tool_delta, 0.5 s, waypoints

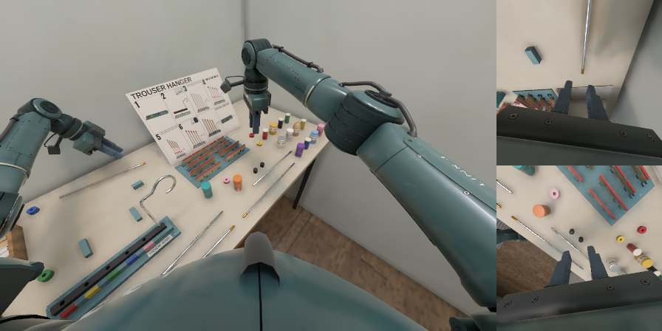R 20 311 485, -1 100 -1, -25 1 97, 30. L -485 409 466, 36 90 25, -47 -6 88, 26. Base. Head 3 46. Camera 1288, 0 72 70, 100 0 0

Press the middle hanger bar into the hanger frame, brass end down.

R500500500500500500500 L512504539498492478500 B500500500 E501500
